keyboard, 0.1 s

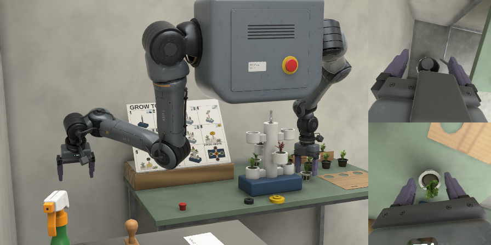R 512 585 1967, 0 100 0, 75 0 -66, 66. L -385 473 1600, -14 90 41, 95 0 32, 94. Base. Camera 624, 0 18 98, 100 2 0

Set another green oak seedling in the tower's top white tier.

R> x14
